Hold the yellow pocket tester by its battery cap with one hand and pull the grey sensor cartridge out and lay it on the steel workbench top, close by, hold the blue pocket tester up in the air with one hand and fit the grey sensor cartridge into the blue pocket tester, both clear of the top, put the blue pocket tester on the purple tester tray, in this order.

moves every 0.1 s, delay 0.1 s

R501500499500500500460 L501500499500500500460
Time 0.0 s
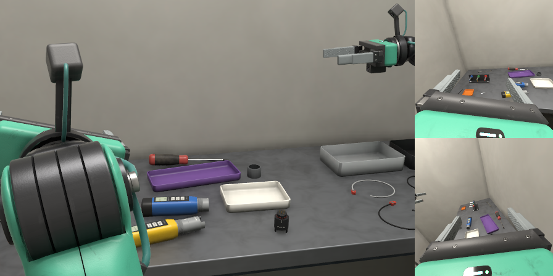C520 R568543508400507499499504600110e696583471 L453540371464507593589532532110e501615281

R494496496499498502460 L501503502499501500460
R484488491497495504460 L500507506496504501460
R473480485494492506474 L500512510493506501475
R465474480493490508500 L500514514492508502500
R463474478493489508500 L500516515491509502500
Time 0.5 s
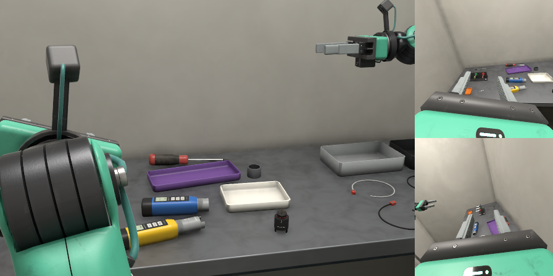C520 R559537503401500490490510599048e692580477 L453544375470514595591535523062e499613280

R465477480494490507500e476479528 L500515514491509501500
R468480481494491506500e475482525 L501514512491508501500
R470483480495491504500e470491522 L502513512492507502500
R470486480496491503500e465499519 L501513512492507502500
R468488478497491502500e457510516 L500513512492508501500
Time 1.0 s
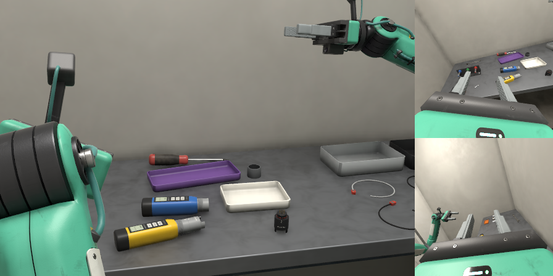C520 R540525493405488472471518594048e677571491 L453552383484528595592540503062e492608279

R463491473498490500500e446517515 L500516514491509501500
R458497468499489497500e443511515 L500518516490510502500
R457507465502490492500e449498515 L500518517489510502500
R462516465505492488500 L500517516489510502500
R470523468507494485500 L501518516489511502500
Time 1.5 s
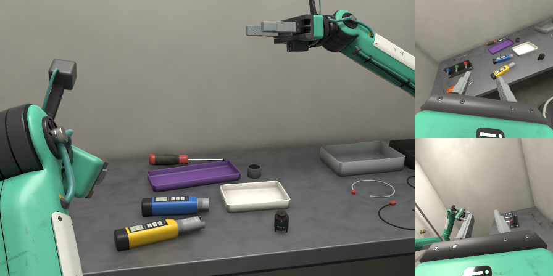C520 R518525478411494456456522587048e651574500 L453561392500546589589541479062e485601284

R477529472509496484500 L501518516489511502500
R484532477511497484500 L500518516489510502500
R488533480511498484500 L500517515489510502500
R491533482511499484500 L500517515489510502500
R493533483511499484500 L499518515489510502500
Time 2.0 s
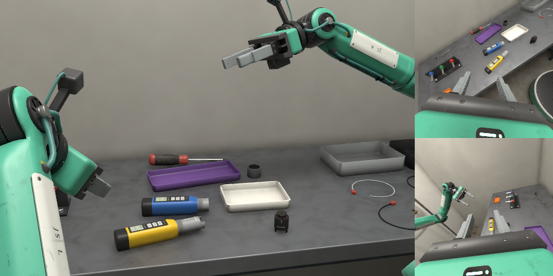C520 R507540465417528452456520588048e637566505 L453570400515563576581537454062e477594293

R494533484511500484500 L500518516489510502500
R495533485512500484500 L500517516489510502500
R495532485512499484500 L499517515489510503500
R495532485511499484500 L499517514489510503500e493489528
R495532485511500485500 L499517515489510502500
